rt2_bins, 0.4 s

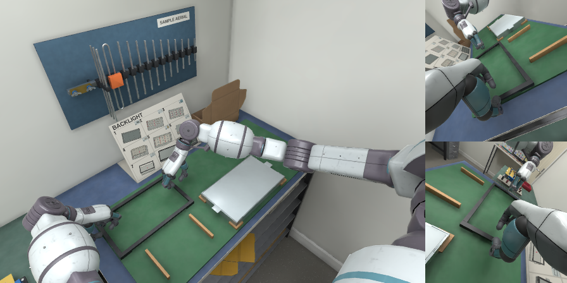R 780 29 906, -1 0 -100, 2 100 0, 12, tips 24 35 133, 26 81 135, 9 54 92. L 786 358 904, 0 -2 -100, -1 100 -2, 12, tips 25 -35 134, 26 -81 135, 9 -54 93. Base. Camera 162 448 1783, 52 -54 -65, -71 -70 1

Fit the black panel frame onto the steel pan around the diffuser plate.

0 129 131 127 128 127 130 230 128 128 128 128 128 128 128 128 128 129 131 126 129 127 126 229 128 128 128 128 128 128 128 128 128 128 128 128
